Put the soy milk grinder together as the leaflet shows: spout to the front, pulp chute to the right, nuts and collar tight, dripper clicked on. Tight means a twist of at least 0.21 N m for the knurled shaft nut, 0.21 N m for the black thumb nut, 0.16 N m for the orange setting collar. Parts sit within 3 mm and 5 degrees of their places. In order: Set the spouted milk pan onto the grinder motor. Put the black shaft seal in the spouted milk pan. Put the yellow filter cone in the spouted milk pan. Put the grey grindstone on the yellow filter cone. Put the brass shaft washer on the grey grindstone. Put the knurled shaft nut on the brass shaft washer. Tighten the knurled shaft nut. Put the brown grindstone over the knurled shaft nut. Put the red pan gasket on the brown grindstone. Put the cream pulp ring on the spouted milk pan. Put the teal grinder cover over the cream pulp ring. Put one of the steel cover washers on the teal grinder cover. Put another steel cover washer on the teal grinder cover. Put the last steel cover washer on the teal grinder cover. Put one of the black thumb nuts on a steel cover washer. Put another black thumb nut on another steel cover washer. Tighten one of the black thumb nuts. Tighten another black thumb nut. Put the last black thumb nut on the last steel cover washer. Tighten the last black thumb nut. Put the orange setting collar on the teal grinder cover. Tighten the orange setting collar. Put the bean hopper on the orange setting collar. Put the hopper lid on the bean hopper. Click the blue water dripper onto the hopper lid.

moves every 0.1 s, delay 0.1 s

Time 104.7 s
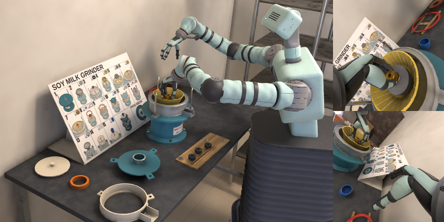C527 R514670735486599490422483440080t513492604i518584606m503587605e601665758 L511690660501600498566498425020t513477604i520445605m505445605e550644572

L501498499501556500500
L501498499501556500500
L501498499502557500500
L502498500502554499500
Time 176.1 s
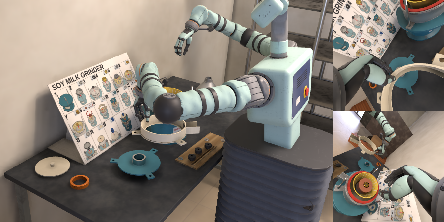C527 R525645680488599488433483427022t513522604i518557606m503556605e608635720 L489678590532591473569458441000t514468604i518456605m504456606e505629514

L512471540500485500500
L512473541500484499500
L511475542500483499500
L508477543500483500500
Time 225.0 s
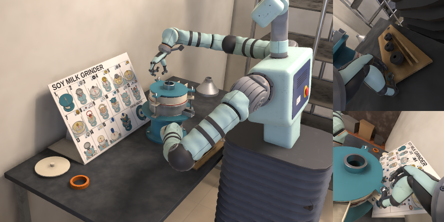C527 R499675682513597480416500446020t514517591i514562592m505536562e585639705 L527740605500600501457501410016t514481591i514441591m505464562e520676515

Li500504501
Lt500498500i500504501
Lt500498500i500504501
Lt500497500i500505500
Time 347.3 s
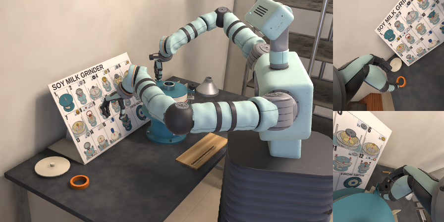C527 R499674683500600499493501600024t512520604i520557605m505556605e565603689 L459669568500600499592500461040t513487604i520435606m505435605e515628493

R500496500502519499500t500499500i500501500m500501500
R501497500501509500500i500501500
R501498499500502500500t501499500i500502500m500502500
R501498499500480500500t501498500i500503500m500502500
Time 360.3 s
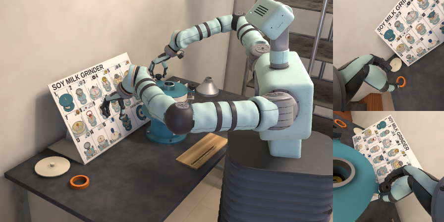C527 R499675683501600501402501480034t512516604i520562606m505562606e590611701 L459669568500600499592500461040t513487604i520435606m505435605e515628493

R500497498498448501500i500494500
R500497497498459501500t500505500i500493500m500494500
R500498497498477501500t500501499i500498499m500499499
R501498498499508500500t501508498i500496498m500497498
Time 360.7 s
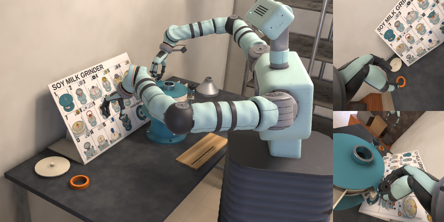C527 R498675683499600500434500425026t513518605i520557606m505557606e583616701 L459669568500600499592499461040t513487604i520435606m505435605e515628493

R501498499501538499500t501515497i499494498m500495498
R502498499501548499500t502518496i499492498m500494498
R502497498500547501500
R501498498499547501500i498491498m500493498
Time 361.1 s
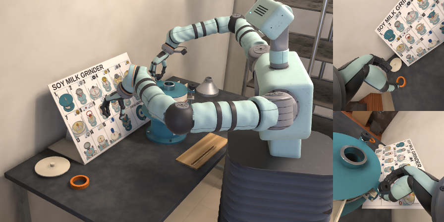C527 R499675683501600501406502467023t511521604i520557605m505557605e591612701 L459669568500600499592500461040t513487604i520435606m505435605e515628493

R500498498499548501500t504515496
R500497498500549501500t505515496
R500497498501552501500e475496494
R500497498501554500500
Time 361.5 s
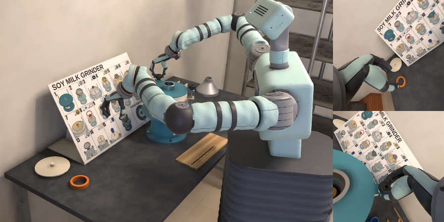C527 R499675683501600499408501539023t511521604i520557606m506556605e586610700 L459669568500600499592499461040t513487604i520435606m505435605e515628493

R500497499501555500500
R500497499501555500500e454493481
R500497499502556500500
R500497498502550500500
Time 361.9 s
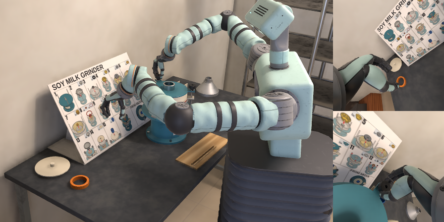C527 R499675683500600499467501594023t512520604i520556606m506556605e569607693 L459669568500600499592500461040t513487604i520435606m505435605e515628493

R500496498501530500500
R500496499
hold
hold
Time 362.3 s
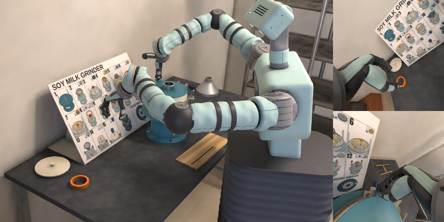C527 R499675683500600499503501600023t511520604i520556606m506556605e563606689 L459669568500600499592499461040t513487604i520435606m505435605e515628493

R500497499501504500500t504512497i499494498m500495498
R500497499501508500500t501503500i500498500m500499500
R500497499500508500500t500499500i500501500m500501500
R500497499500502500500t500499500i500501500m500501500
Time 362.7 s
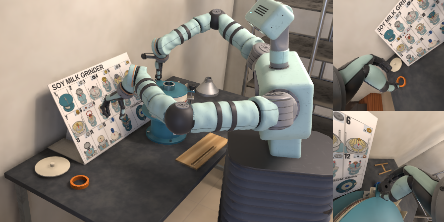C527 R499675683500600500510500600025t510519604i520557606m506557606e561606687 L459669568500600499592500461040t513487604i520435606m505435605e515628493

R500498499500480500500t501498500i500502500m500502500
R501498499500457500500t501498500i500503500m500502500
R501498500500447500500t501496500i500504500m500504500
R501498500500445500500t500498500m500503499
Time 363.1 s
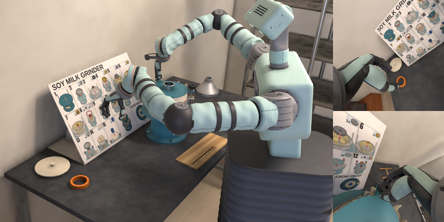C527 R498675683500600500469500595030t511517604i520560606m505560606e572609695 L459669568500600499592499461040t513487604i520435606m505435605e515628493

R501499499500445500500t501499500i500503500
R501499498499445500500i500501500
R501499498499447500500
R501498499499449501500
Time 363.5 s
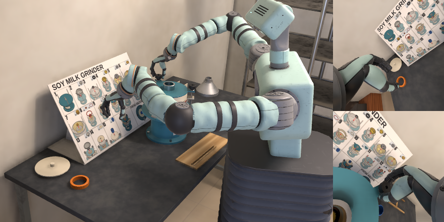C527 R498675683502600501409501541035t512515604i520563606m505563605e588611701 L459669568500600499592500461040t513487604i520435606m505435605e515628493

R501498499499451501500t501501500
R501498500499454500500
R500498500499453500500t501505500i500493499m500496500
R500498499498449500500
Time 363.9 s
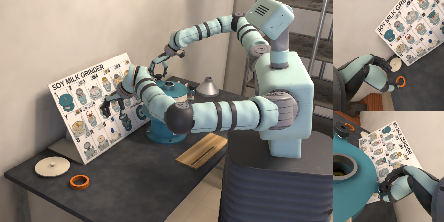C527 R499675683501600502405502469034t512516604i520563606m505563605e590613702 L459669568500600499592500461040t513487604i520435606m505435605e515628493

R500498497498454501500t500505500i500494500m500496500
R500498497498469501500t500499500i500501500m500496500
R500498498499495500500m500496500e491501498
R501498499500527499500m500496501
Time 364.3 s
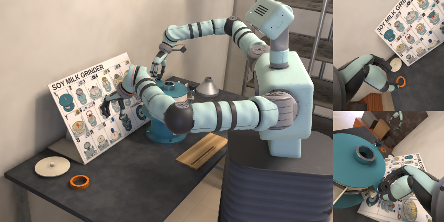C527 R498675683499600500435500424028t513517605i520558605m505557605e584616701 L459669568500600499592499461040t513487604i520435606m505435605e515628493

R502498499500546499500m500495500
R502497498500549500500t500505499i500498499m500499499
R502498498500547501500t501514497i499494499m500495497
R501498499500547501500t502521494i499490498m499490495
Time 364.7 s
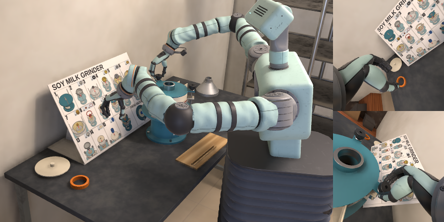C527 R499675683501600501403502478027t512518604i520558605m506558606e591611701 L459669568500600499592500461040t513487604i520435606m505435605e515628493

R500498500500548501500t503522494i499490498m499487495
R500498501500551501500i499490497m499485494
R501497501501554501500t503521494e469496492
R501497500501555501500t503519495i498492498m499487496
